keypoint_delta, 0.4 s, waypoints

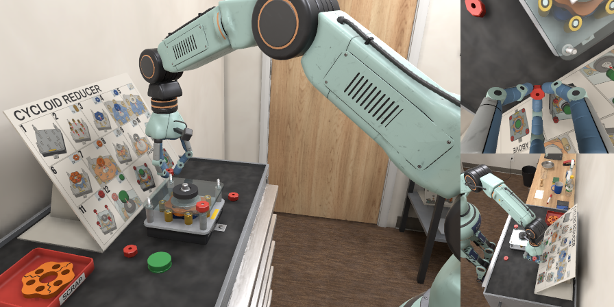R -149 358 785, 0 100 0, -99 0 -17, 19, tips 0 -17 146, 15 9 145, -15 9 146. Base. Camera 1380, 0 37 93, 100 0 0

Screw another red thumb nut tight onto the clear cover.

R506461471477500511526500486t500522487i473486481m528483478 B500500500
